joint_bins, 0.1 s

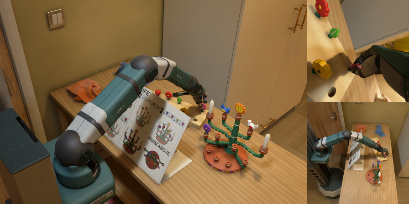R joints -9 60 71 7 -26, 787 114 60, 19 -24 -95, 87 50 4, 7, tips 15 36 124, 22 57 125, 4 59 125. Torso joints 638. Base. Camera -211 -673 1015, 52 60 -60, 76 -65 1

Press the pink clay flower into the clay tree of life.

128 127 129 128 128 0 128 128 128 128 128 128 128 128 128 128 128 128 128
